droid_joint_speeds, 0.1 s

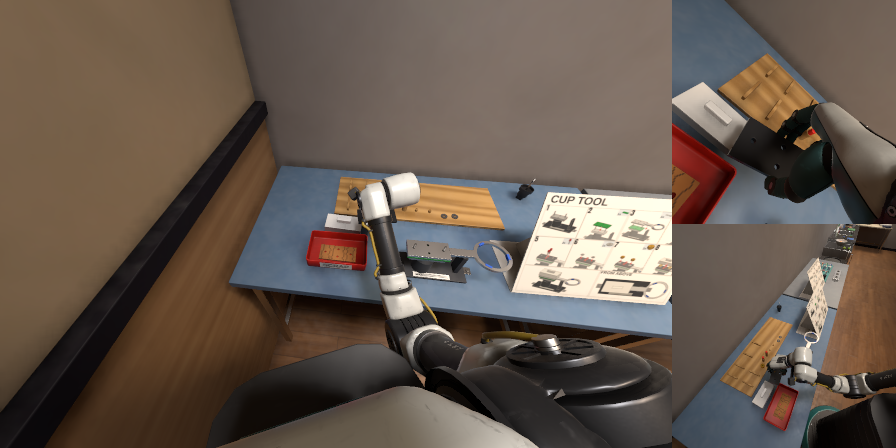R joints 19 4 107 -5 -89 13, 510 -276 119, 1 0 -100, 97 -26 1, 51, tips 15 13 124, 24 79 126, 7 79 126, -10 41 57, -22 41 52. Torso joints 444. Base. Head -15 50. Camera 67 -23 663, 62 -17 -77, -26 -97 0

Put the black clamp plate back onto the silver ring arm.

[-0.44, 0.37, 0.95, 0.52, -0.48, 0.10, 0.62, 0.000, 0.000, 0.000, 0.000, 0.000, 0.000, 0.000, 0.000, 0.000, 0.000, 0.000, 0.000, 0.000, 0.000, 0.000, 0.000, 0.000, 0.000, 0.00, 0.00, 0.00]
